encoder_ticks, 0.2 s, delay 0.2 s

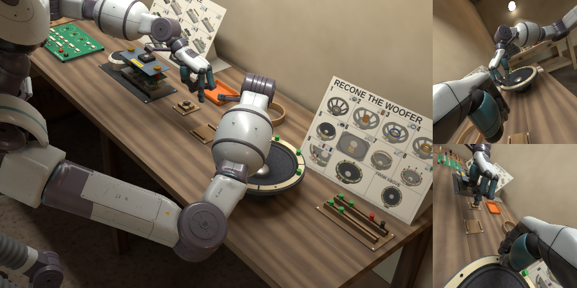R joints 94 28 -58 94 75 -70 -9, 777 44 154, 3 6 -100, 42 90 6, 0, tips 22 49 152, 34 66 154, 9 74 154. L joints 110 73 -87 114 112 -35 -26, 677 226 167, 11 -32 -94, -57 76 -32, 0, tips 29 -54 100, 26 -60 154, 8 -55 93. Torso joints 426. Base. Camera 215 -1285 1172, 26 75 -60, 95 -30 3
3121,2369,1387,3119,2905,1251,1949,0,22,49,152,34,66,154,9,74,154,3303,2877,1057,3343,3327,1654,1757,0,29,-54,100,26,-60,154,8,-55,93,426,0,0,2048

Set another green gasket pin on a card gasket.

3118,2370,1389,3121,2906,1254,1950,0,21,57,150,33,63,153,8,69,152,3303,2877,1057,3343,3327,1654,1758,0,30,-55,100,25,-60,154,8,-54,93,426,0,0,2048
